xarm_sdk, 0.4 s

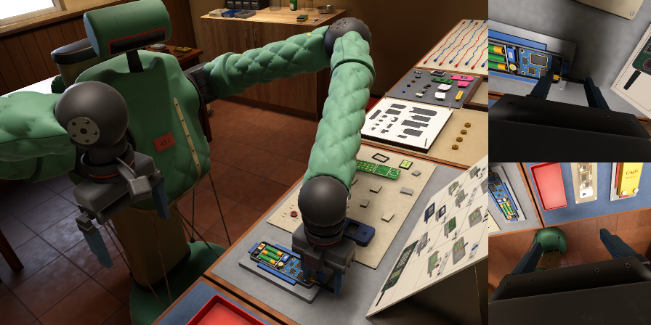R 528 -438 260, 0 0 -100, 0 -100 0, 110. L 740 -203 28, 0 0 -100, 100 -4 0, 59. Camera 954 -671 659, -53 65 -54, 81 57 -11
right.set_servo_cartesian([528.4, -438.3, 259.8, -179.9, 0.1, 0.1])
right.set_gripper_position(850)
left.set_servo_cartesian([739.7, -203.2, 27.9, -179.9, 0.0, 87.9])
left.set_gripper_position(455)

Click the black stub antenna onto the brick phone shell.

right.set_servo_cartesian([528.6, -438.2, 259.9, -179.9, 0.1, 0.1])
left.set_servo_cartesian([739.5, -203.0, 20.7, -179.9, 0.0, 87.8])
left.set_gripper_position(386)
